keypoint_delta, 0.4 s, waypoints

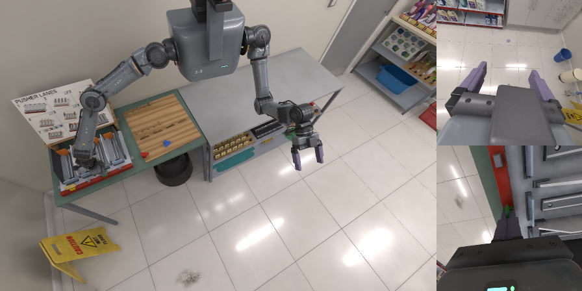R -669 1162 453, 0 100 0, -47 0 88, 5. L 402 710 331, 26 62 -74, -94 0 -33, 94. Base. Camera 2075, 4 87 50, 100 -4 0

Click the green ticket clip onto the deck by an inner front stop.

R502515502498499504503499496 L500500500
